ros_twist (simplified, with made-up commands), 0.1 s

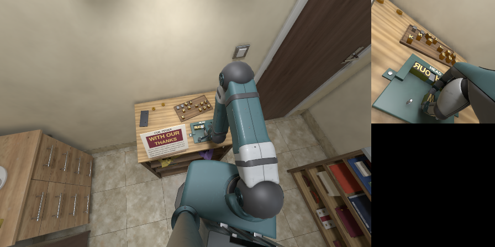R 409 155 35, -5 5 -100, 96 27 -3, 9, tips 15 30 124, 15 63 124, 7 45 63. Base. Head 14 63. Camera 1 188 950, 44 11 -89, 24 -97 0

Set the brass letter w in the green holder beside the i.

twist: {linear: {x: 0.005, y: -0.004, z: 0.000}, angular: {x: 0.65, y: 0.14, z: -0.91}}
gripper: {position: 0.000}
thumb: {thumb_x: 0.000, thumb_y: 0.000, thumb_z: 0.000}
index: {index_x: 0.000, index_y: 0.000, index_z: 0.000}
middle: {middle_x: 0.000, middle_y: 0.000, middle_z: 0.000}
cmd_vel: {linear: {x: 0.000, y: 0.000}, angular: {z: 0.00}}
head: {pan: 0.00, tilt: 0.00}
